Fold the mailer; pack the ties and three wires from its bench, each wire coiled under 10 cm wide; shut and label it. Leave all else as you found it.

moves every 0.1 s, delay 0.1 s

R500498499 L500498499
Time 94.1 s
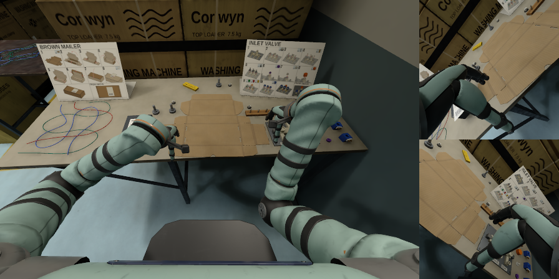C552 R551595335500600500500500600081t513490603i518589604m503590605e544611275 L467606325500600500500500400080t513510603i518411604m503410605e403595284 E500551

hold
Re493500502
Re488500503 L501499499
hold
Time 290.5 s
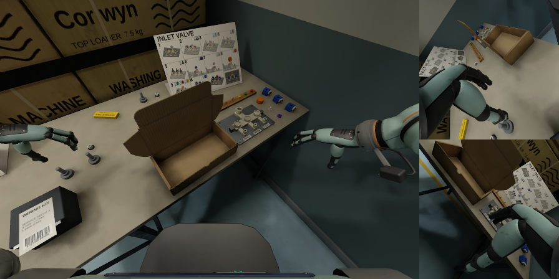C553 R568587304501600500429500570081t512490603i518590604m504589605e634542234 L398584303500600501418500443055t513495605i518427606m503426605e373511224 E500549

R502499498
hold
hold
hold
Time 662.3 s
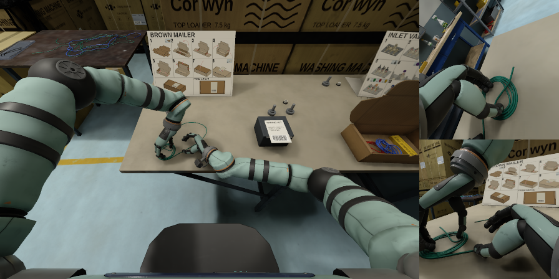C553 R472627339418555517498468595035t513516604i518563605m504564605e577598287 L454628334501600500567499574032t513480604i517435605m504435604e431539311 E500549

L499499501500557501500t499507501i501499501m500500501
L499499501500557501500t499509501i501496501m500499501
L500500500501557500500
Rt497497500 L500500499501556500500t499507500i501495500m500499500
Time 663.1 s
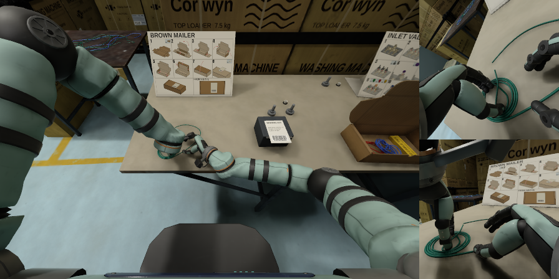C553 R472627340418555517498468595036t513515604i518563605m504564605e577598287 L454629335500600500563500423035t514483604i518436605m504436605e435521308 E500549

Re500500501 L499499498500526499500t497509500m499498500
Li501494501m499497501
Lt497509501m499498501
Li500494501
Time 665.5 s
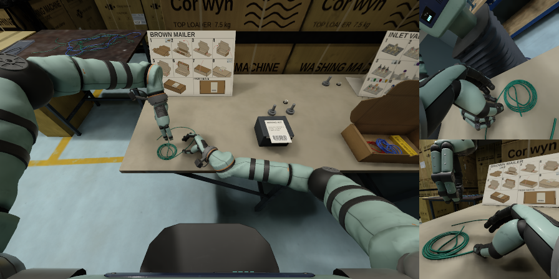C553 R472627339418555517498468595035t513515604i518563605m504564605e577598286 L457609340499600500449500586028t513481604i518440605m503440605e415535307 E500549

L500498499501474499500
L501499499501492499500
L501499499
hold
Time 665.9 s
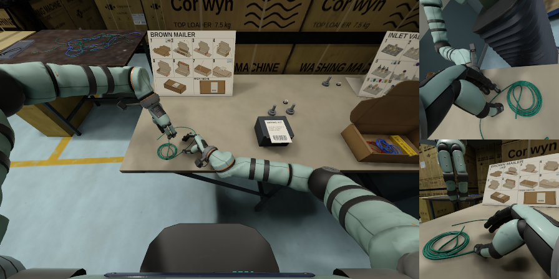C553 R473627339418555517498468595035t513516604i518563605m504564605e578598287 L457609340500600500423500563028t513481604i518440605m503440605e404536302 E500549

L500503496500496500500t500496500i500504500m500504500
L498514490500483500500t500495500i500505500m500505500
L496522486500472500500m500505500
L495524484500469500500t500496500i500504500m500505500
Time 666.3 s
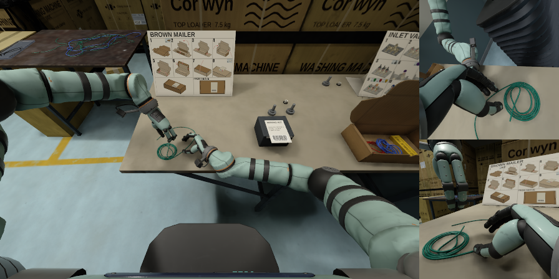C553 R472627339418555517498468595035t513516604i518563605m504564605e577598287 L456613337500600500413500549021t513478604i518444605m503444605e400537300 E500549

L495523485501468500500t500495499i500503499m500501499
L497518487501468499500t500501500i500501500m500501500
L499515491500473499500t500497500i500502500m500501500
L500517495500485500500t501489497i499507498m500505499
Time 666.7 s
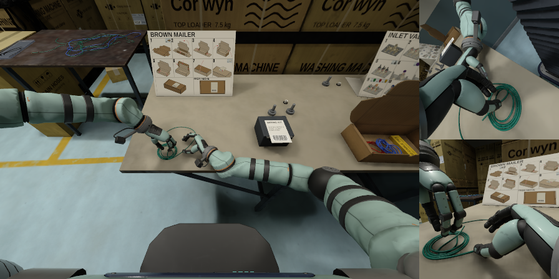C553 R473627339418555517498468595035t513516604i518563605m504564605e578598287 L455623332500600500400500504016t513475604i518447605m503446605e390539293 E500549

L500516499500505500500t501488496
Rt497498500 L500509501500531500500t500498499i500499500m500497500
L500501502501550500500t499515502i501487502m500488501
L501498502501557500500t499521503i501482502m500486501
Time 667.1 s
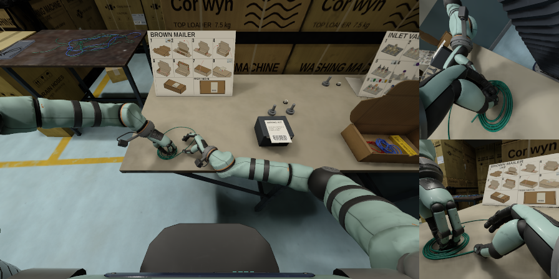C553 R473627339418555517498468595035t513516604i518563605m504564605e578598287 L454629332500600500404500527004t513467602i517452604m503449604e391544294 E500549

L501499502500559500500i500482501m500486501
L501500502500559501500t500511500i500485500m500490500
L501500502500558501500t500507500i500490500
L500499502500558502500t499508500i500492500
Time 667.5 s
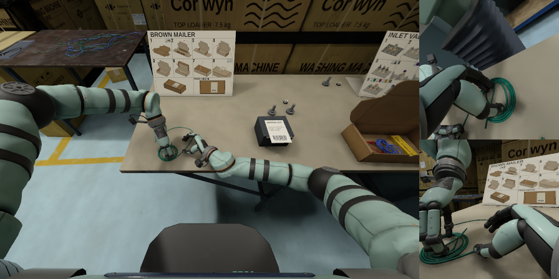C553 R472627339418555517498468595035t513516604i518563605m504564605e577598287 L454628333501600501460500591035t514482604i517435605m503434605e408547305 E500549

L500499502501559502500t498508501m500497501
R500499499 L499499502501559501500t498509501i501495501m500498501
L499499501501559501500t498509501e535481505
L499499500501559502500t499509501m500499501
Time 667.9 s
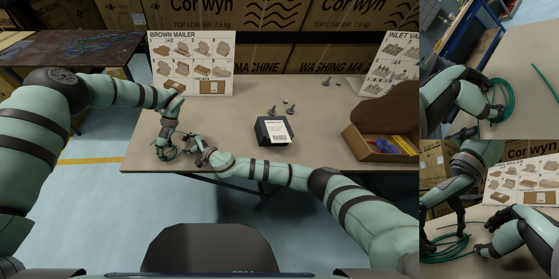C553 R472627339418555517498468595035t513516604i518563605m504564605e577598287 L454628334501600500544499590039t513484604i517432605m503433605e426542310 E500549

L499500500501559502500t499509500i502497500
L499500500501558501500t499509500
L499500500500558500500
L499500500500558500500m500498501
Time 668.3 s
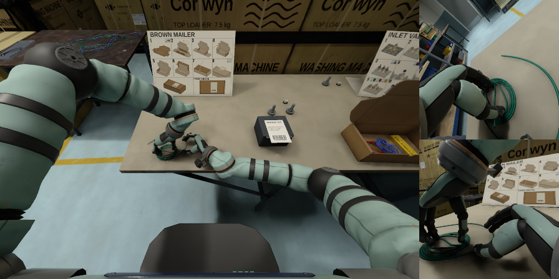C553 R472627339418555517498468595035t513516604i518563605m504564605e577598287 L454628334500600500597500523040t513487604i518434605m503435605e435533311 E500549

L499499500501558500500i501496501
L499499500501558500500
L500500499500558500500m500496501
L500500499500558500500i501497500e483487495
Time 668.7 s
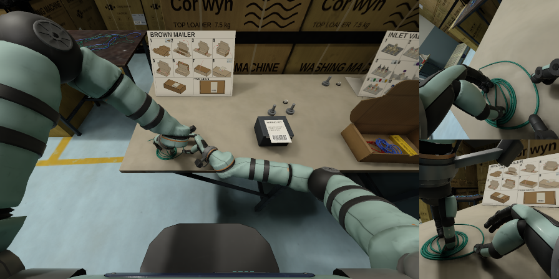C553 R472627339418555517498468595035t513516604i518563605m504564605e577598287 L454628335500600500579500439040t513487604i518434606m503435605e436523309 E500549

L500500498500541500500t500499500i500504500m500504500e475499497
L500499499500498499500t500496500i500506500m500505500
L500497500500464499500m500505500
L501494500500453499500t500495500i500504500
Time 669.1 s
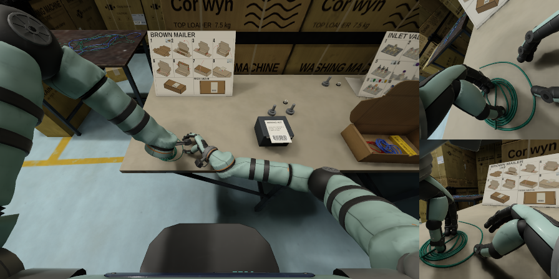C553 R473627339418555517498468595035t513516604i518563605m504564605e578598287 L454628335500600500558500419035t513486604i518438606m504438605e431520308 E500549

L501488499500453500500t500498500i500503500
L500480499500453500500t501488498i499510498m500505499
L500477500500451500500t500498500i500500499m500501500
L501479503500447500500i500498500
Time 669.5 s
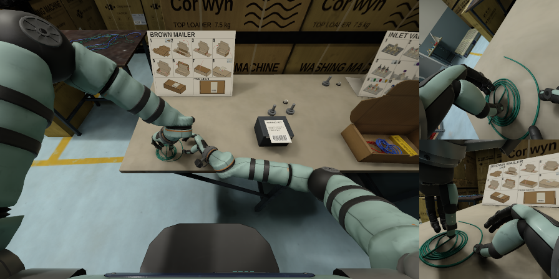C553 R472627339418555517498468595035t513515604i518563605m504564605e577598287 L454622334500600501597500476022t513479604i518445605m504442605e434522308 E500549

L503482505500444500500m500498500
L504484506499443500500
L505485506499443500500
L504485506500443499500
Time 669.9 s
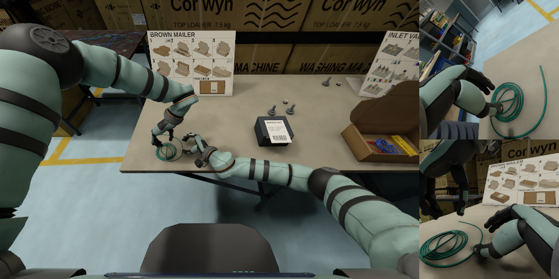C553 R472627339418555517498468595035t513516604i518563605m504564605e577598287 L455615337500600500582500557027t513481604i518441605m504441605e434526309 E500549

L503485505500444499500
Rt496498500 L502487504500444500500
L501491503500444500500
L500495501500444499500
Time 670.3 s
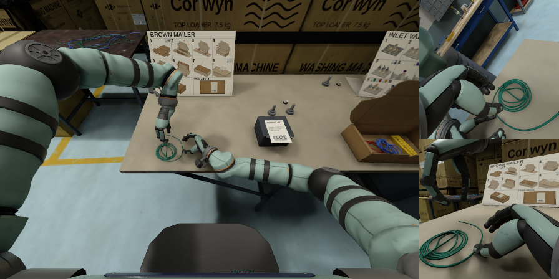C553 R472627339418555517498468595035t513516604i518563605m504564605e577598286 L457610339500600500510500599027t512481604i518441605m504441605e428532310 E500549

L499498499500444499500
L498499498500444500500
L499499499500452500500
L500498499501474499500
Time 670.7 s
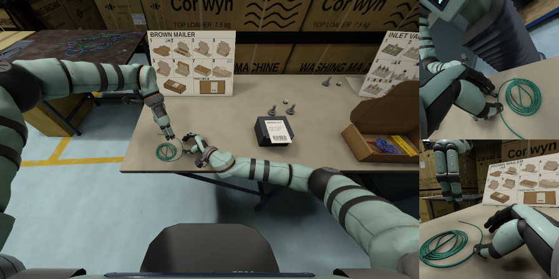C553 R473627339418555517498468595035t513515604i518563605m504564605e578598286 L457609340499600500433500574027t512481604i518441605m504441605e410536305 E500549

hold
hold
L499510494500495500500t500498500i500502500m500501500
L496521489500490500500t500495500i500505500m500504500
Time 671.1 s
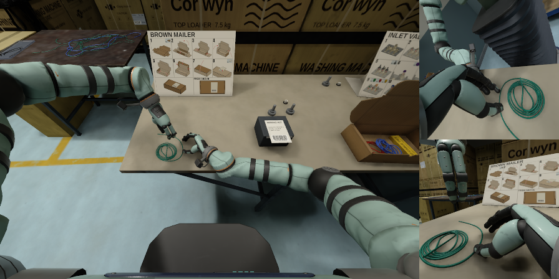C553 R472627339418555517498468595035t513516604i518563605m504564605e577598287 L457610340500600500423500563027t512481604i518441605m504441605e404536302 E500549

L493525487500489499500t500495500i500505500
L494524487500489499500t500495500i500505500m500504500
L496520489500489500500t500498500i500502500m500501500
L497516492500490500500t501489497i500508498m500503499
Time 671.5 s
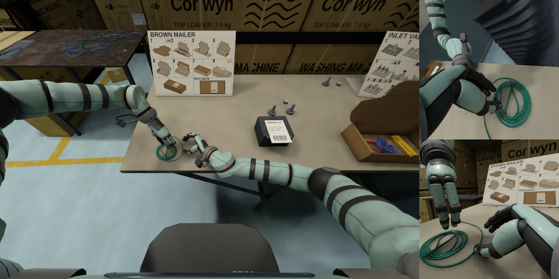C553 R473627339418555517498468595035t513516604i518563605m504564605e578598287 L455621335500600500413500549017t513475604i518446605m504445605e398541299 E500549

L498516496501494500500t500499500i500502500m499500500
L500517498501502500500t500496499i500503499m500501500
L501510500500524500500t500504500i500497500m500498500
L501503500500546501500t500510501i500490501m500493501
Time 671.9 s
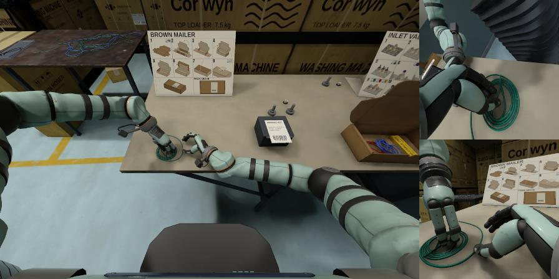C553 R473627339418555517498468595035t513516604i518563605m504564605e578598287 L454628333500600500413500549010t513471604i518450605m503446605e396545298 E500549

R499500500501500501500 L501499500500555501500t500515501i500485501m500489501
R498500500 L502499500500557501500t499515501i500485501m500489501
R497500499501500501500 L502500500500558501500t499512500i500487500m500491500
R495499499 L500500500500558501500i500490500m500493500
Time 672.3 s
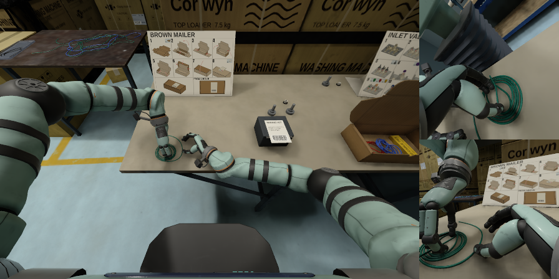C553 R472627339418554517498467594035t513516604i518563605m504564605e577599286 L454628334501600500476500597033t513483604i518438605m503437605e413546307 E500549

R495499499501500501500 L499500501501558501500t500508500i500492500m500494500
R495500499t497497500 L500499501501558501500i501493500
R495500499501500501500 L500499500500558501500t499509501m500496501
R495499499 L499499500500558501500t499509501m500496501
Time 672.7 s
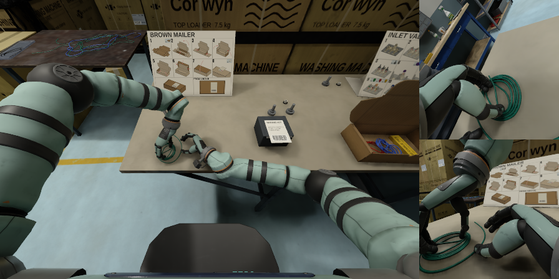C553 R470627339417553518499466594034t512516604i518563605m504564605e575600286 L454628334501600500559499581038t514484604i517433605m504434605e429541311 E500549

R496499499500500501500 L499499500501559501500t498510501
L500499499501559501500i501497501m500496501
Rt498497500 L500500498500558501500t497510500
L500500499500558501500t497510500
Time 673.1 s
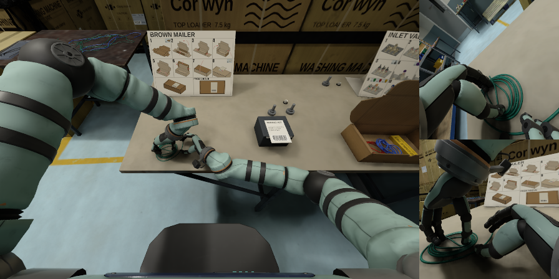C553 R470627339416552517499466594035t512516604i518563605m504564605e575600285 L454628334500600501600500506039t514485604i517433605m504434605e435531310 E500549

L499500499500558501500i501498500m499496501
L499500498500558501500t496510500
L499500498500558500500t496510500
L499500497499551500500t497503500i501501500m499500500e476491495
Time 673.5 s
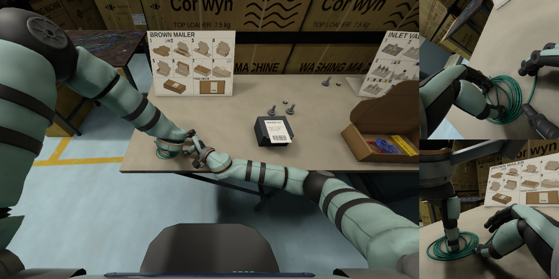C553 R469627339416551517499466594035t512516604i518563605m504564605e574601285 L454628335500600501569500428039t514486604i518434605m504435605e435522308 E500549

L499499497500513500500t499497500i500504500m500504500
Rt498496501 L499498498501472500500t500496500i500505500
L501495499500455500500i500505500m500505500
L502490499500453500500t500499500i500501500m499500500
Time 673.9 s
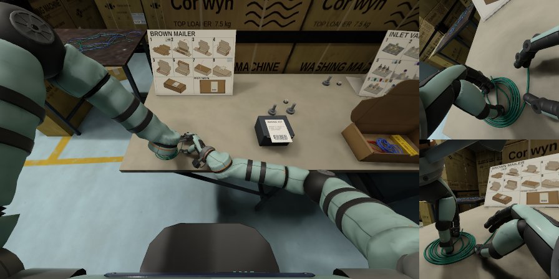C553 R470626339416552517499466594035t513516605i518563605m504564605e575600285 L454627334500600500569500427033t513484604i518438605m504438605e432520308 E500549

Rt498497500 L501483499500454500500t501489498i500507499m500503499e503505502
Rt498497500 L500477499500453500500t500499500i500501500m500501500
L501478501500449500500t500495499i500504499m500503500
L503482504499445500500t500503501i500498501m500500501
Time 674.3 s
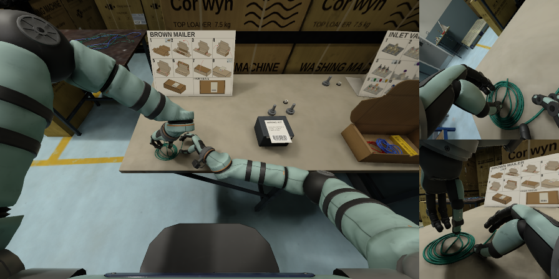C553 R469626339416552518499466594035t513515605i518563605m504564605e575600285 L454620334500600501600500490024t513478604i518442605m503440605e434522308 E500549

L504484506499444500500
L504484507500444500500
L504484506500444500500t500501500
L503485505500444499500
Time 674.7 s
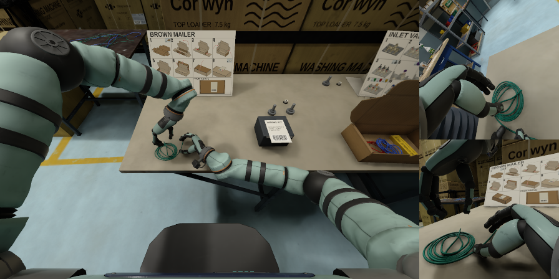C553 R469627339416552517499466594036t514515605i518563605m504564605e574600285 L456614337500600501572500569027t513481605i518440606m503441605e434527309 E500549

L502487504500444499500
Rt497498499 L501490503500444500500
L500494502500444500500
R500499499 L499497500500444499500
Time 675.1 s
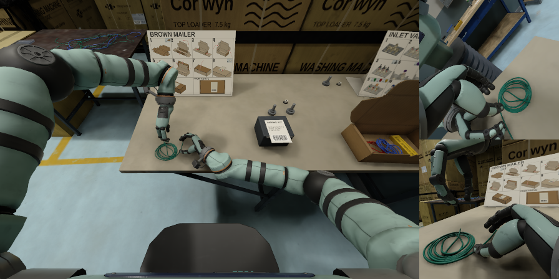C553 R469627339416552517499466594036t513515605i518563605m504564605e575600285 L457609339500600500495500600028t513481604i518440606m503441605e425533309 E500549

L498499498500444499500
L499499498500448499500
L500499499500467499500
hold
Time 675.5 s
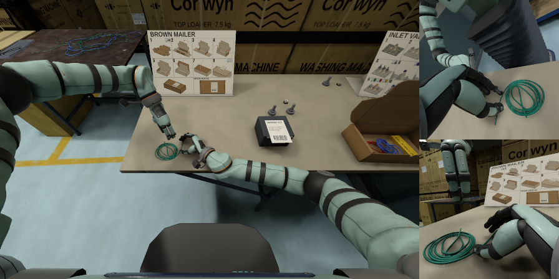C553 R470627339416552517499466594036t513515604i518563605m504564605e575601285 L457609340500600500426500567028t513481604i518440606m503441605e407536303 E500549

L501499499
Rt497498501
Rt497499501
Lt500503501i500496501m500503498
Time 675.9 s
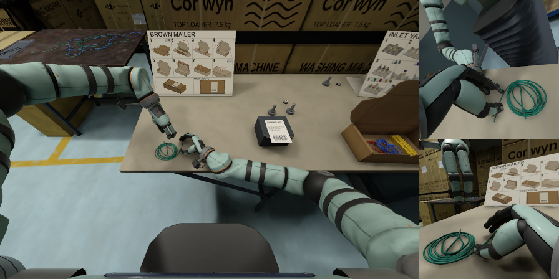C553 R470627339416552517499466594036t513515605i518563605m504564605e575601285 L457609340500600500423500564028t513481604i518440606m503441605e404536302 E500549

Lt499512502i498486501m500514488
Lt500522501i497479500m501520474
Lt500524498i495476497m502519463
Lt501519497
Lt500511497
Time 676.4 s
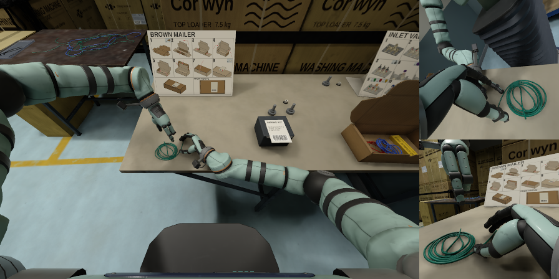C553 R470626339416552517499466594035t513515605i518563605m504564605e575600285 L457609340500600500423500564047t513500606i515420606m504461580e404536302 E500549

Lm500501495
Lm500499496
Lt500501500m500499497
Rt497500499 Lt500498501i500502501
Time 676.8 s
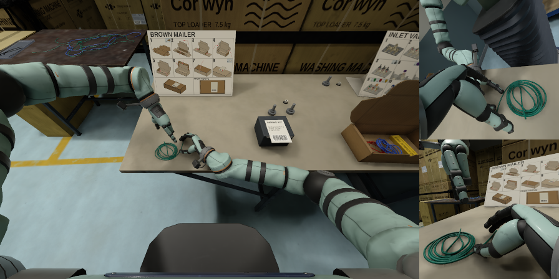C553 R470626339416552517499466594035t513515605i518563605m504564605e575600285 L457609340500600500423500564060t513510603i513412604m505464564e404536302 E500549

R499496499501500499500t499505500i500495500m500495500 L502500500500497500500t500491500i500510499
R498490497502499499500 L504502502500494500500t500486496i500516491
R495489494502499499500m500495500 L505504503500493500500t500488493i500513489
R493493490502499498500t501505500i500495500m500495500 L505505503501493500500t500489488i500510488
